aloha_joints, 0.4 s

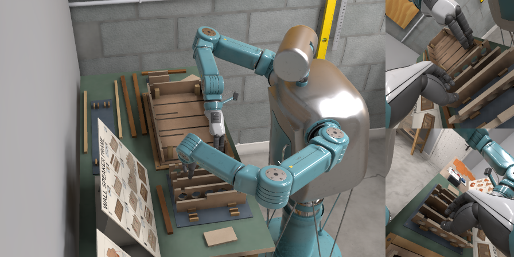R joints 120 29 -98 119 99 -47 9, 396 21 124, 0 0 -100, 15 99 0, 20, tips 15 30 124, 21 64 125, 4 64 125. L joints 110 40 -95 94 120 -61 -44, 514 102 97, 0 1 -100, 1 100 1, 20, tips 15 -29 124, 21 -64 125, 4 -64 125. Torso joints 220. Base. Camera 742 1268 1197, -16 -78 -61, -98 20 1
[1.913, 0.693, -1.664, 1.632, 2.100, -1.064, -0.763, 0.20, 0.015, -0.029, 0.124, 0.021, -0.064, 0.125, 0.004, -0.064, 0.125, 2.091, 0.501, -1.708, 2.074, 1.728, -0.816, 0.159, 0.21, 0.015, 0.030, 0.124, 0.021, 0.064, 0.125, 0.004, 0.064, 0.125, 0.220, 0.000, 0.000, 0.000]

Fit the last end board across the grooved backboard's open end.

[1.914, 0.694, -1.664, 1.636, 2.099, -1.060, -0.761, 0.21, 0.015, -0.029, 0.125, 0.021, -0.064, 0.125, 0.004, -0.064, 0.126, 2.025, 0.238, -1.702, 1.874, 1.733, -0.779, 0.080, 0.21, 0.015, 0.030, 0.124, 0.021, 0.064, 0.125, 0.004, 0.064, 0.125, 0.219, 0.000, 0.000, 0.000]
